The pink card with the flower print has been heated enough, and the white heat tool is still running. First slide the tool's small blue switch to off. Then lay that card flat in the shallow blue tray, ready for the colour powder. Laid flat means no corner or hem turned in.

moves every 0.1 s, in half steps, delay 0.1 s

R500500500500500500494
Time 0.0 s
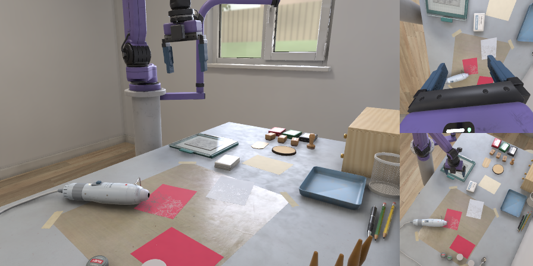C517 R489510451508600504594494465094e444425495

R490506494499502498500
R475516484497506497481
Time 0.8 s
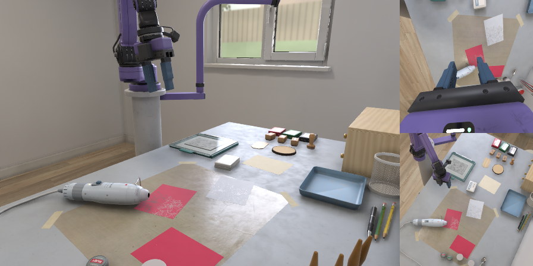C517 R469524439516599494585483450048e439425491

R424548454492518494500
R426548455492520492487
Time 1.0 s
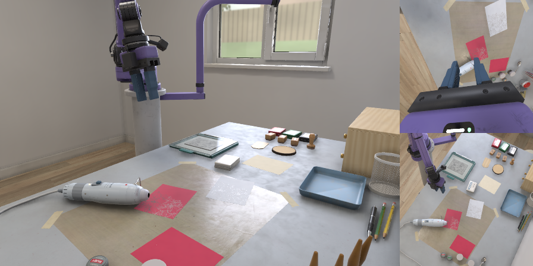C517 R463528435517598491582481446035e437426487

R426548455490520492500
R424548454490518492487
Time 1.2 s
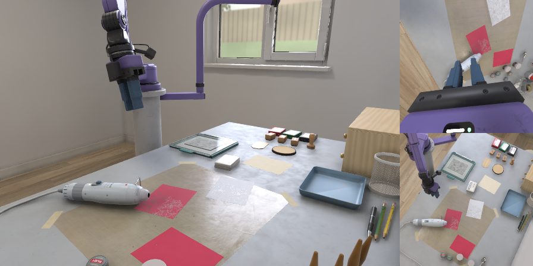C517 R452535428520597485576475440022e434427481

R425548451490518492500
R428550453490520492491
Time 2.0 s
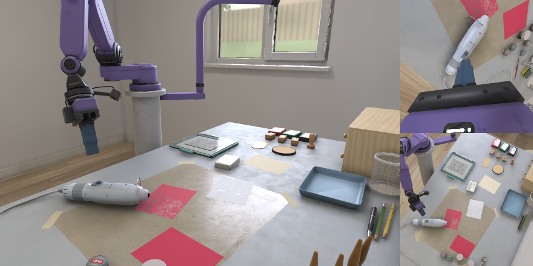C517 R431559410524592468555460427000e417445458

R501502498
hold
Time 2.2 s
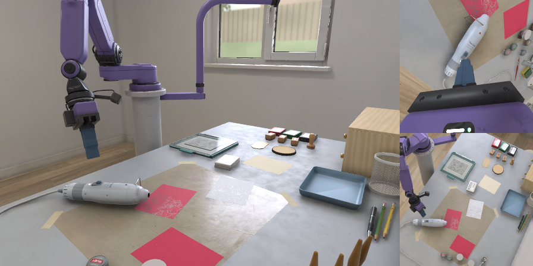C517 R431560410524592468555460427000e416447458

hold
R506510492
R512524484e510520475
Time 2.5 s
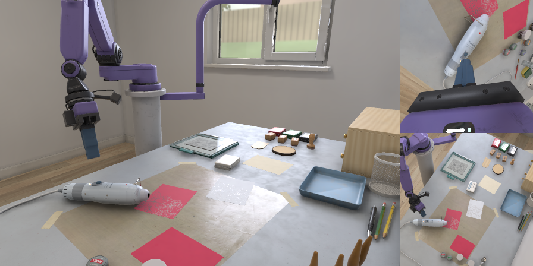C517 R431560410524591467555460427000e416447458

R517538477e517532461
R519548470e517540454
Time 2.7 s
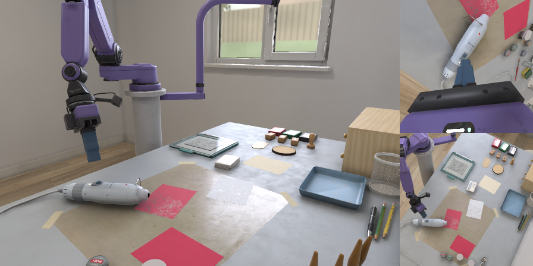C517 R432563408524591468555460427000e417450455

R514544476e513538464
R509534487e508528475
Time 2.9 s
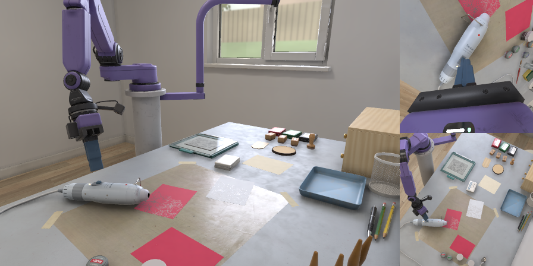C517 R434567406524592468555460427000e419454450

R505522495
R501512498
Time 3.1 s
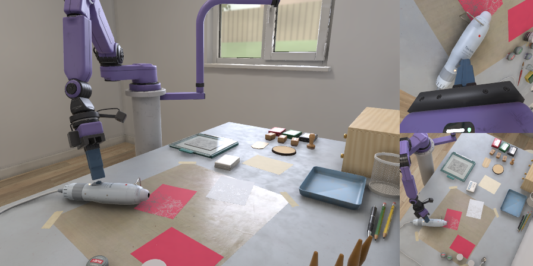C517 R436572403524592468555460427000e420458447

R496506501
R494506502
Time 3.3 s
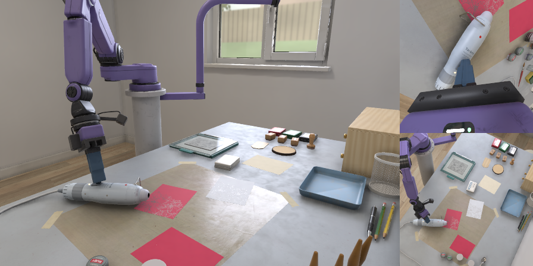C517 R436573403524591467555459427000e420459446

R490506503e496500491
R486506504e495500489
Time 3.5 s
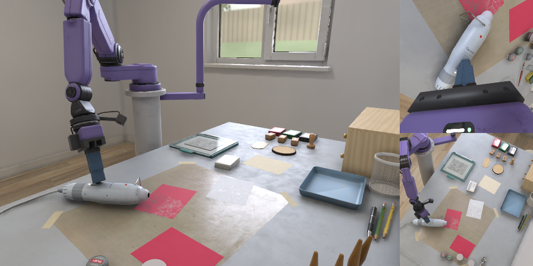C517 R435573403524591467555459427000e420459447

R488506503
R491506504
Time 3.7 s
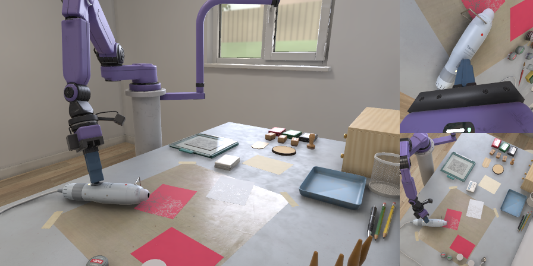C517 R434573403524591467555459427000e419458445

hold
hold
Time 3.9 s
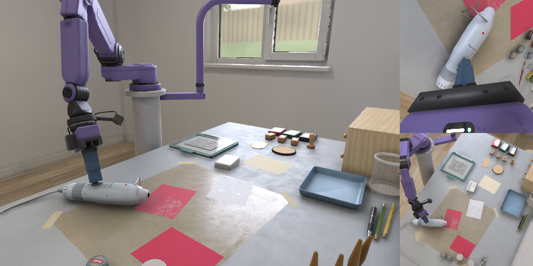C517 R434574403525591467555459427000e419458445

hold
R496490501
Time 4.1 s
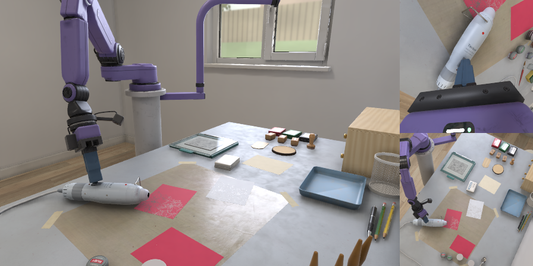C517 R434574404525591467555459427000e419458445

R501474502502500501510
R528466503501492502500
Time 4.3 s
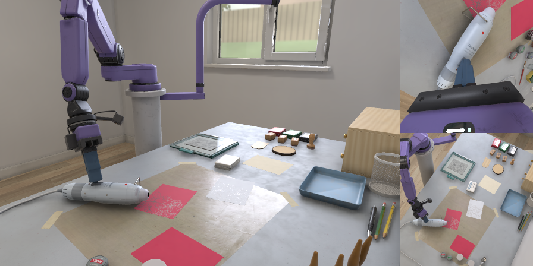C517 R433573404524591467555459427000e419457446

R555466506501482502521
R578476507500476500500
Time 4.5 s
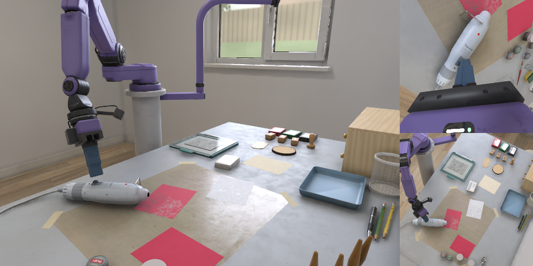C517 R436569404525592468557460428009e421454447

R591488509502472499513
R596494510502470501500
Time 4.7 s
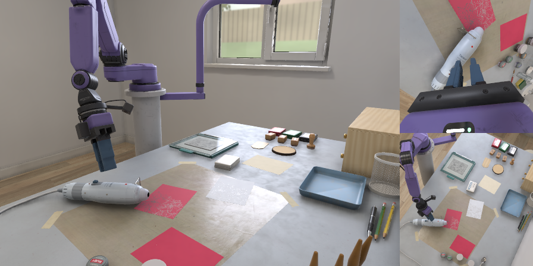C517 R444566405527592471563460433021e426451447

R594496511501470502510
R591504509501472502500
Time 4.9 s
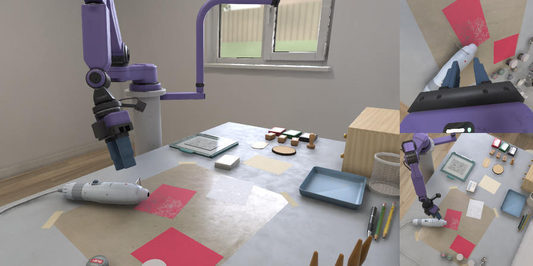C517 R455565406530592475571461441034e434451446

R591512509501472502500
R589524508500476500500
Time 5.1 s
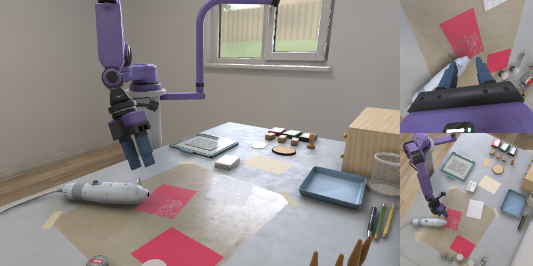C517 R465566407532592478577462449044e441451445

R583532508502480499500
R566528506502484499500
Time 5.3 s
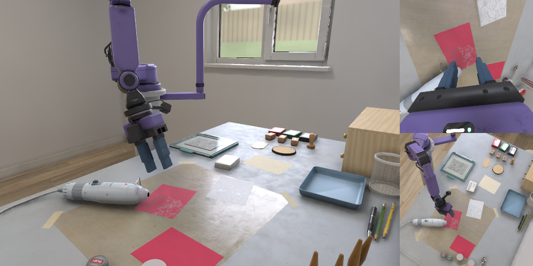C517 R475568408533593482582462457044e448453444

R543520505500488500500
R521510503
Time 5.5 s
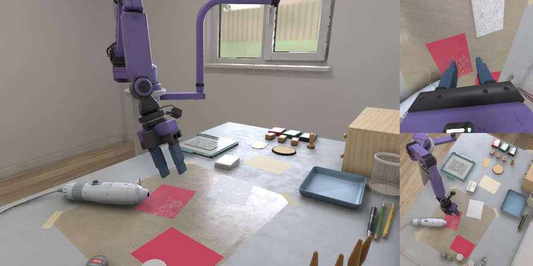C517 R483571408534593485584463462044e453457442

hold
hold
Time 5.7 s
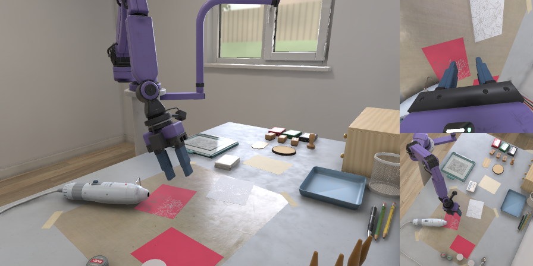C517 R486573409534593485586463464044e455458441

hold
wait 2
Re505498495
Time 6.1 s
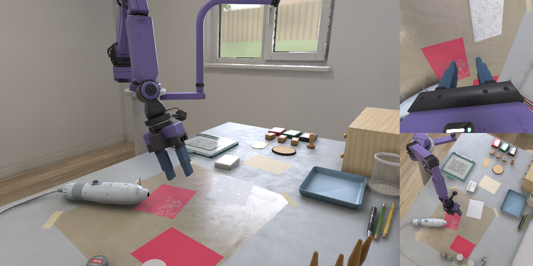C517 R486573409535593485585462464044e455458441

hold
Re510496491
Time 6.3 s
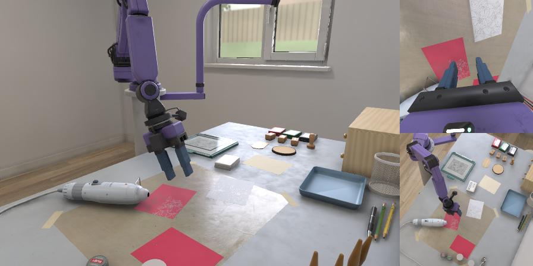C517 R485573409535593485585462464044e456458441

hold
Re513496493
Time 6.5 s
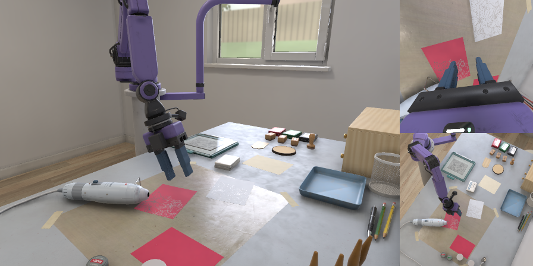C517 R485573409535593485585462464044e457457440

hold
Re511498493
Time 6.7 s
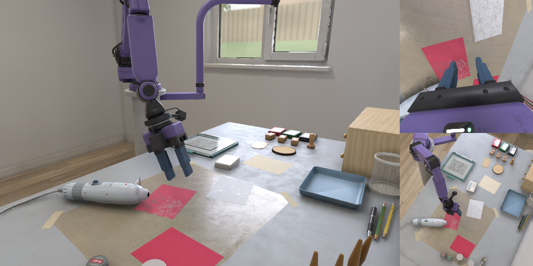C517 R485573409535593485585462464044e458457439

hold
hold
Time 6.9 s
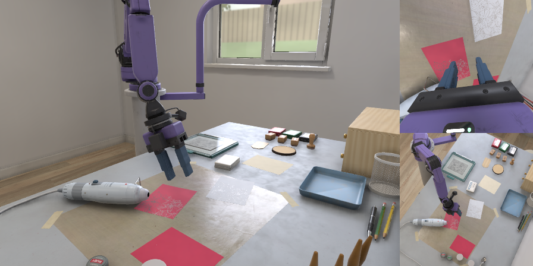C517 R485573409535593485585462464044e459456439

Re511498495
hold
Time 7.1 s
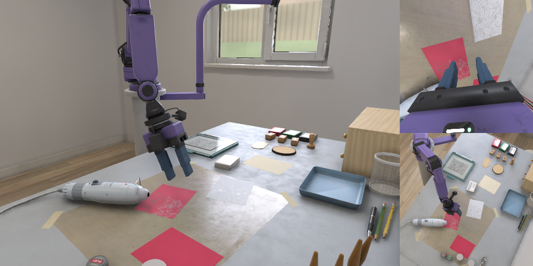C517 R485573409535593485585462464044e459456439

hold
Re508500500
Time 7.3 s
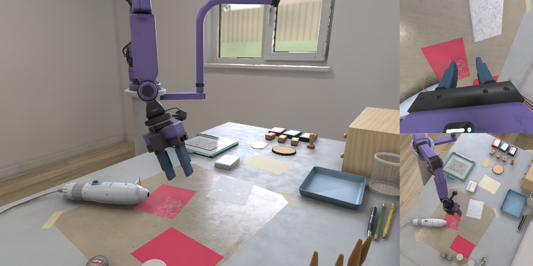C517 R486573409535593485585462464044e460456438

hold
hold
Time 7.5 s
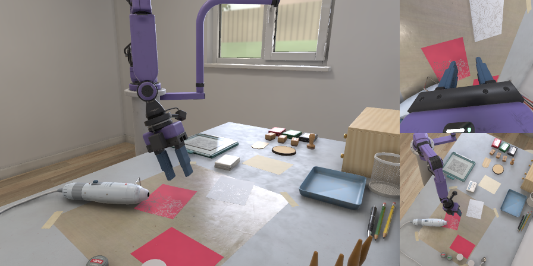C517 R485573409535593485585462464044e461456438

Re507502504
hold
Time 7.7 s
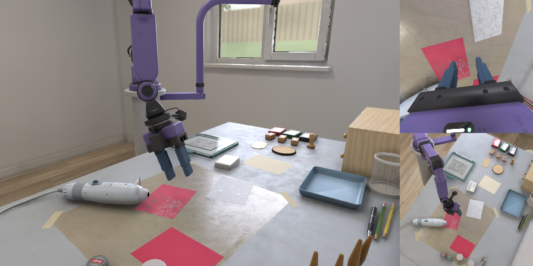C517 R485573409535593485585462464044e461456438

hold
Re508504508
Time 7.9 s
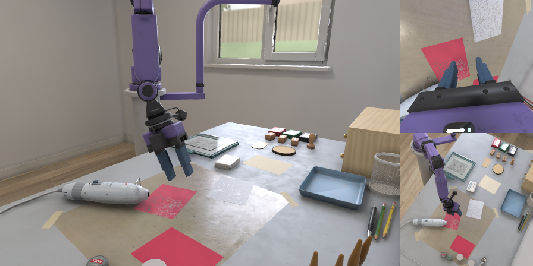C517 R486573409535593485585462464044e462456439

hold
R501502502e508504508
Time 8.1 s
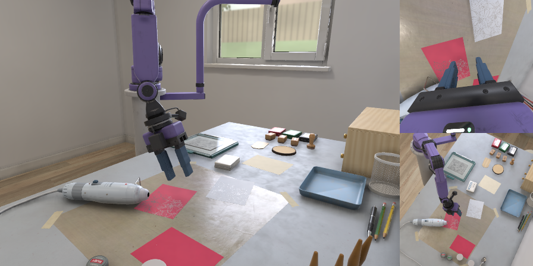C517 R485573409535593485585462464044e463456439

R500512500e505512503
R500524500
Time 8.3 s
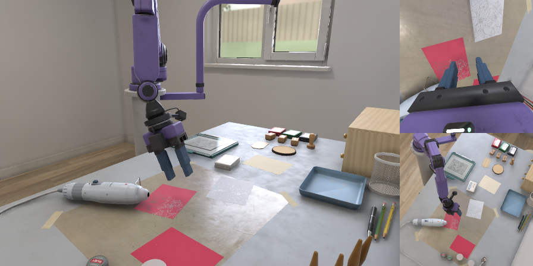C517 R485573409535593485585462464044e464457440

R499538498
R502550499
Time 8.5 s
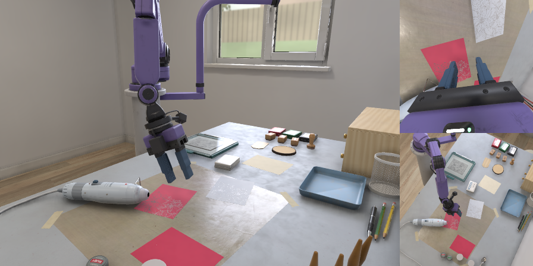C517 R485576409535593485585462464044e464459439

R502544499
R500530500
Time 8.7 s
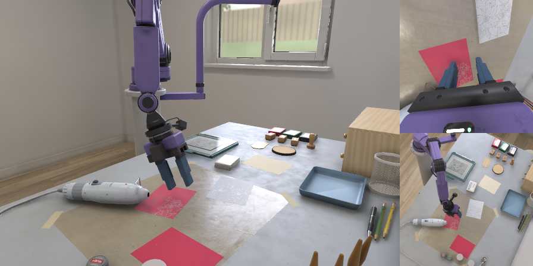C517 R486581409535593485585462464044e465464437

R500518500
R501510502
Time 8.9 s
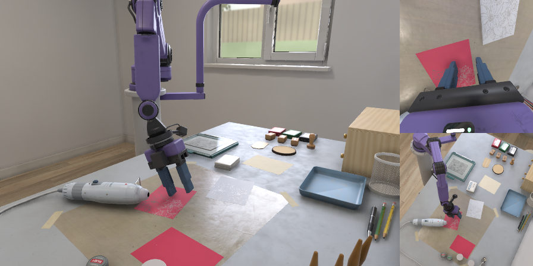C517 R486585409535593485585462464044e465467436

R507508513
R516508529
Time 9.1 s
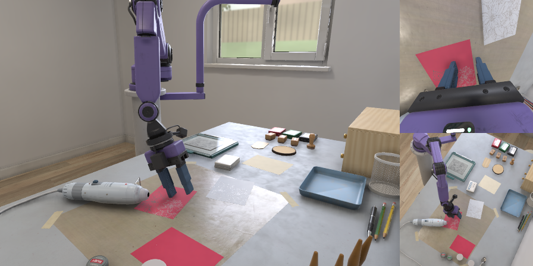C517 R486585409535593485585462464043e465467436

R523508556500502500500
R525508580499504498500
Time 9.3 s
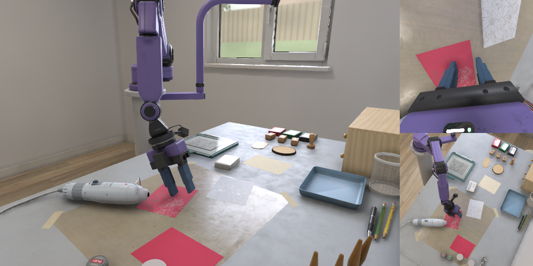C517 R487585411534593485585463464043e467467437

R514506594498504494500
R495506599497504488500e480504534
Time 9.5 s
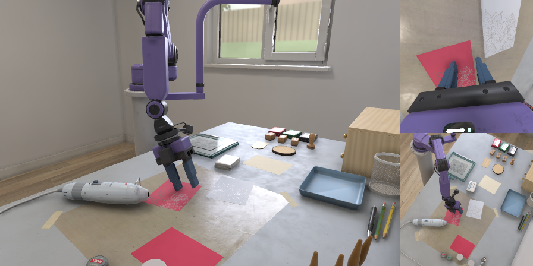C517 R490585420534593484585462463043e470466442

R473504594494504483500e444512515
R455504588493504481500e408522505
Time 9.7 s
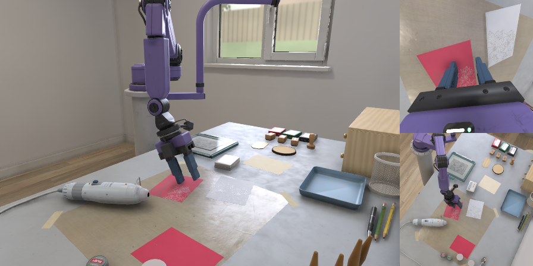C517 R489585430538591482583458462043e468466446

R442504579493504479500e382532506
R432504571493504481500
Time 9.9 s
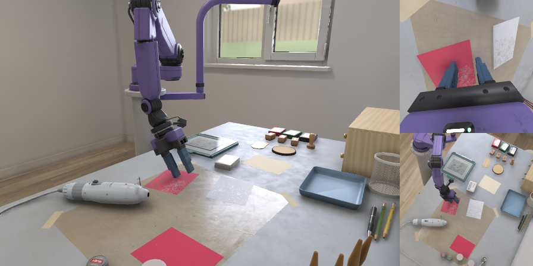C517 R485584439544587479579451463043e459467448

R426504565494504483500
R422504559492502484500
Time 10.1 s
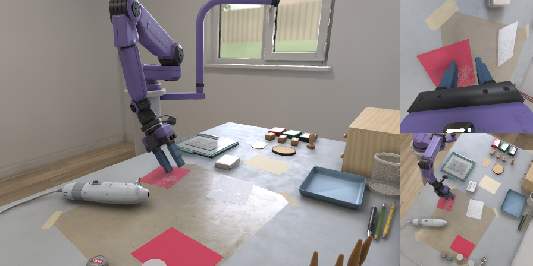C517 R477584447549583475575445463043e444470449

R419504556492502484500
R418504552494504485500
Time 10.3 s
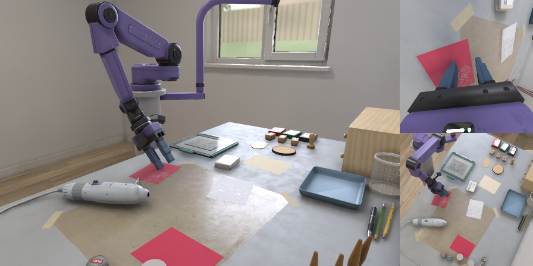C517 R469583453554579471570439464042e426474455

R417504546495502487500
R418506542495502489500
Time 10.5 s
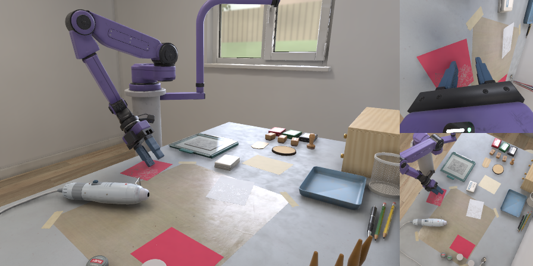C517 R460583459559574468566433465042e407477464

R423506537496502493500
R431506530497502495500
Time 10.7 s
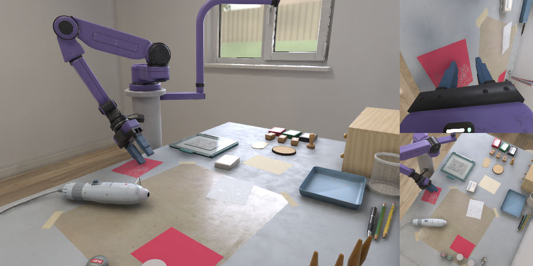C517 R453583463562571466563430466042e393480474

R450506521499500496500
R465508515499500498500
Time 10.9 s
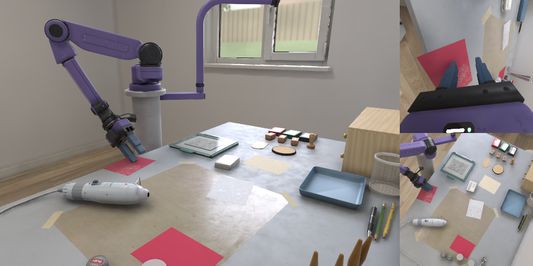C517 R444582467564568464559426467043e383481483

R479508507500500500500
hold
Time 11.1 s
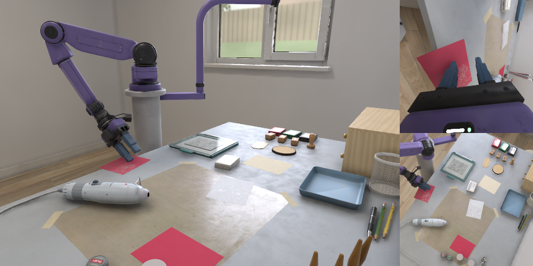C517 R441582468565567464558425468043e379482486

R494508502
hold
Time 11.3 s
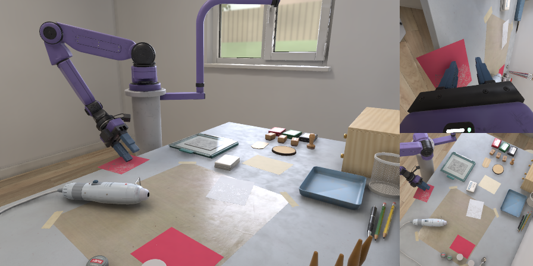C517 R440582469566566463558425468042e379482487

R496506501
R496496501
R492486502
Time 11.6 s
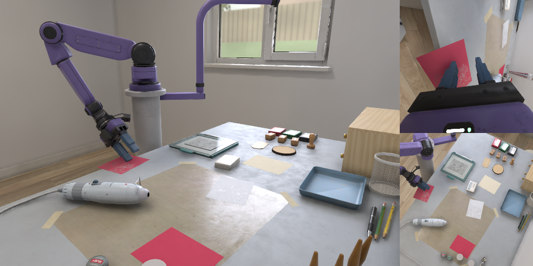C517 R440582469566566463558425468043e379481487

R479474506497500495500
R457470509493500489500
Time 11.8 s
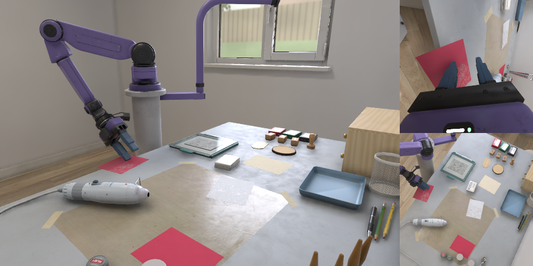C517 R439581469565567464558426468044e379479487

R436482515492500484500
R422498518488500478500
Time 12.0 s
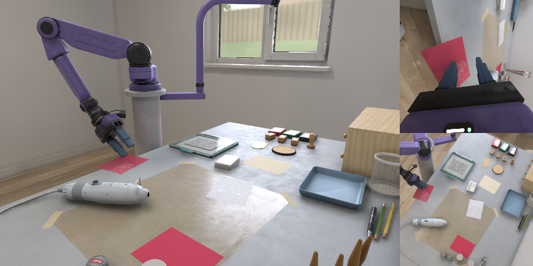C517 R435577470567563462555423470044e374477490

R432516518488500476500
R452532514491500480500
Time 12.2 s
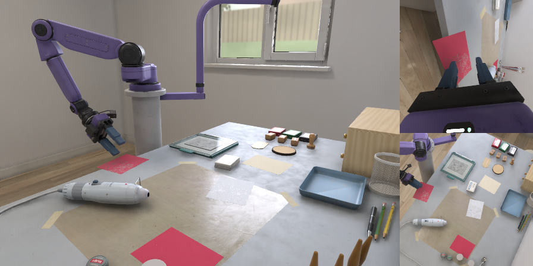C517 R426577472572556459549417473044e367480496

R480540503492500484500
R505540495493500489500
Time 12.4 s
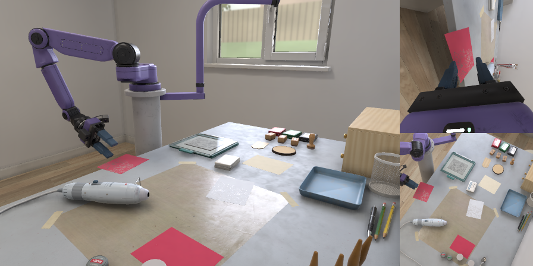C517 R420580474577548457542412476044e361487499

R520526489497500495500
R527510485
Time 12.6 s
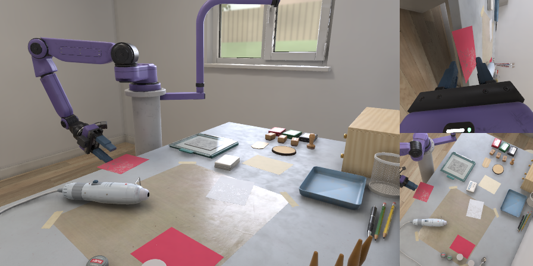C517 R420584474579544456538410479044e360495499

R523502486
R516500492
